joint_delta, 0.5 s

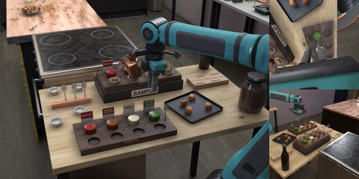R joints -23 -27 120 1 85 -61, 362 133 977, 1 2 -100, -100 10 -1, 21. Camera -599 651 1587, 79 -36 -50, -42 -91 0

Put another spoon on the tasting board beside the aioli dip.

R459634396496473541500
